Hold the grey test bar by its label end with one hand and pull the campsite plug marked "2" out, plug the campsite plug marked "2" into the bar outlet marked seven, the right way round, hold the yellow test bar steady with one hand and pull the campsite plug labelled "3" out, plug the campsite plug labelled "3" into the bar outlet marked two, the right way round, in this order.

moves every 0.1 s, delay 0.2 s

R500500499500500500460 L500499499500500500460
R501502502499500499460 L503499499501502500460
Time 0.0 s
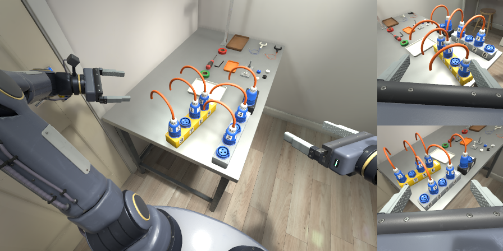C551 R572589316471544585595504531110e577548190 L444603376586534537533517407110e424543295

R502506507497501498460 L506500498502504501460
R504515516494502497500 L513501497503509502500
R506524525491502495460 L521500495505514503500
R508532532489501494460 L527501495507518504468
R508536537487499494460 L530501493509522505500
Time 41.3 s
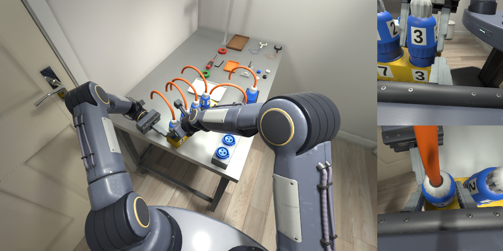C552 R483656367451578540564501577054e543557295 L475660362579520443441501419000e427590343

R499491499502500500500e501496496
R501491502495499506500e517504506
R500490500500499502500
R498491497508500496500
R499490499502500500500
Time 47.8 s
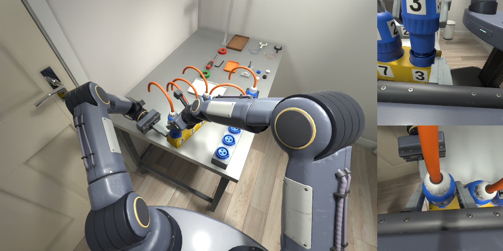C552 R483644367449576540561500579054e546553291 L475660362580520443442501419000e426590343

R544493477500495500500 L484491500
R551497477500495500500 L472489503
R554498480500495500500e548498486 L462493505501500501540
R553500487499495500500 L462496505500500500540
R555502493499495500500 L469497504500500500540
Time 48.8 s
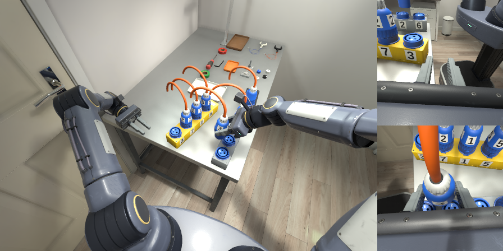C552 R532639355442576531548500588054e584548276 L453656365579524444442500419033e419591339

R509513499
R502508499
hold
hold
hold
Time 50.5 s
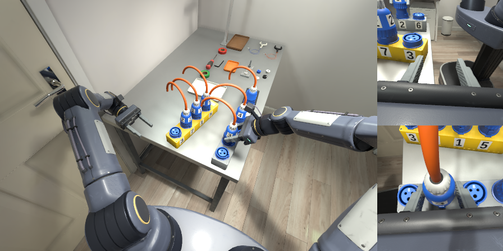C552 R540651355441575530546501589054e592555280 L453656365579524443442500419060e419591339

R500515498501500499500
R500518498
R500520499498500499500
R501522500495500500500
R501522499498500499500
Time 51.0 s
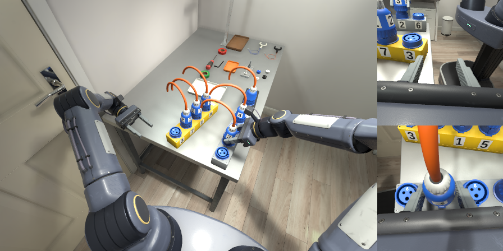C551 R541653356441574532546498589054e594557282 L453656365579524443442500419060e420592340

R500521497502501497500
R500519498500501498500
R501518499496500500500
R501518499
R500517498499500498500
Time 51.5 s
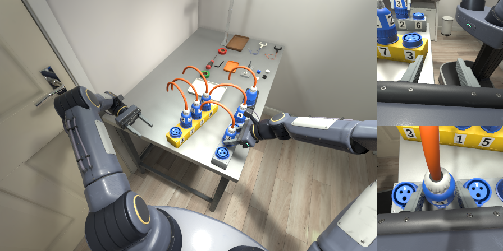C551 R541656356441574532547499588054e595559284 L453656365579524443442500419060e420592340

hold
hold
R500512498499500498500
R500507498
R500502498500500499500
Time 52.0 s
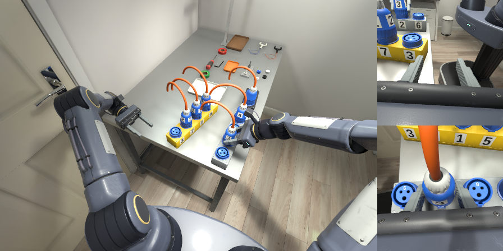C551 R541656356440573531546500589054e595560284 L453656365579524443442500419060e420592340

R500498498500500500500
R500496498
R500496498500500500510
R500497498500500500508
R501498499
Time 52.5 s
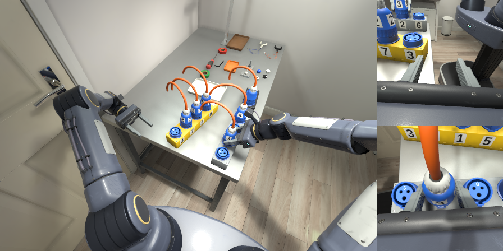C552 R540656355440573531546500589054e595559282 L453656365579524443442500419060e419591339

R501499499
R501498499
R504497497
R507493495
R511488493
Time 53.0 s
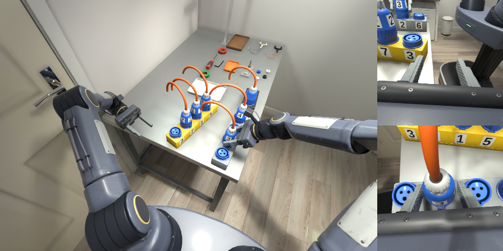C552 R540655355440574531546500589062e595559282 L453656365579524443442500419060e419591339

R514483492
R518478489
R520473485
R517473482
R512475481
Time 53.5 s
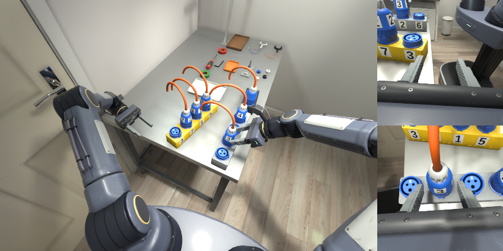C552 R545649352440573531546500589062e596554275 L453656365579524443442500419060e419591339

R507482485
R503488490
R501495495
hold
hold
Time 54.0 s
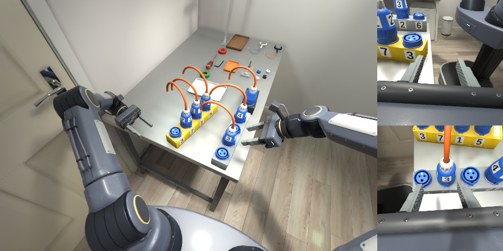C552 R552637344440573531546500589062e594547263 L453656365579524443442500419060e419591339

hold
hold
hold
hold
hold
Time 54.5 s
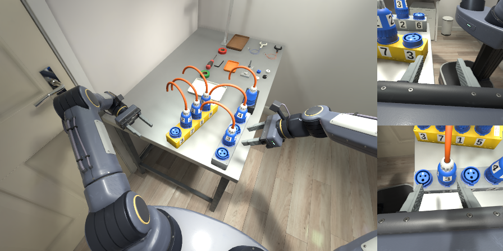C552 R552636344440574531546500589062e594547262 L453656365579524443442500419060e419591339

hold
hold
hold
hold
hold
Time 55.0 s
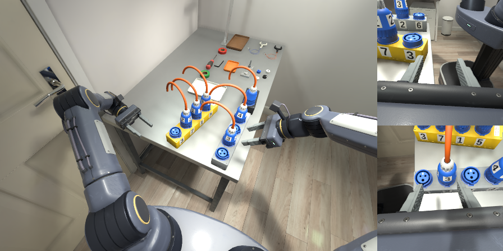C552 R552636344440574531546500589062e594547262 L453656365579524443442500419060e419591339

done
